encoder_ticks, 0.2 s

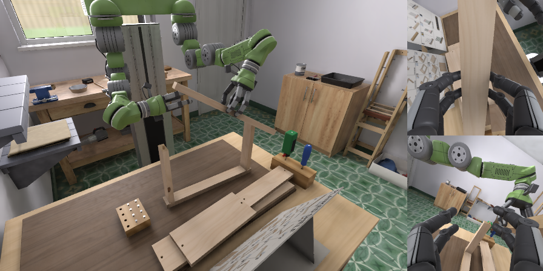R joints 17 -10 76 34 143 -135 31, 511 -74 398, 0 100 0, 87 0 49, 65, tips 18 -40 147, 18 41 147, -18 41 146, -18 -41 146. L joints -3 48 46 18 84 -135 44, 670 29 385, -1 -54 -84, -94 29 -18, 40, tips 18 28 146, 18 -28 146, -18 -28 146, -18 28 146. Torso joints 802. Base. Camera 1197 -452 700, -70 49 -52, 57 82 -1
2237,1932,2911,2431,3679,510,2395,65,18,-40,147,18,41,147,-18,41,146,-18,-41,146,2010,2595,2566,2248,3006,514,2553,40,18,28,146,18,-28,146,-18,-28,146,-18,28,146,802,0,0,2048

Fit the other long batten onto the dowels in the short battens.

2237,1933,2910,2430,3680,508,2396,66,18,-41,147,18,41,147,-18,41,146,-18,-41,146,1915,2660,2534,2221,2812,496,2671,26,18,-14,124,18,29,107,-18,28,109,-18,-28,109,802,0,0,2048
